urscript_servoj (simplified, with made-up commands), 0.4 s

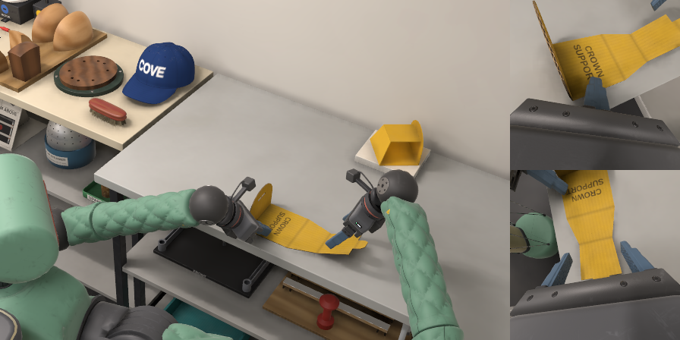R joints -22 86 36 112 -64 85 -51, 594 -552 64, 14 50 -86, 96 -28 0, 89. L joints 61 -4 -66 112 -150 89 43, 592 -374 17, 50 -56 -66, -75 -66 0, 0. Torso joints 454. Camera -713 -557 1256, 77 13 -63, 22 -97 7
right: servoj([-0.3779, 1.4959, 0.6213, 1.9606, -1.1213, 1.4823, -0.8957])
right: rq_move(48)
left: servoj([1.0579, -0.0637, -1.1562, 1.9569, -2.6130, 1.5532, 0.7580])
left: rq_move(255)
set_torso([0.454])

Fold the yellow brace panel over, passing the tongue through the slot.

right: servoj([-0.3964, 1.3688, 0.6299, 1.9133, -0.9601, 1.3931, -1.0249])
left: servoj([1.0572, -0.0645, -1.1578, 1.9521, -2.6084, 1.5555, 0.7566])
set_torso([0.453])
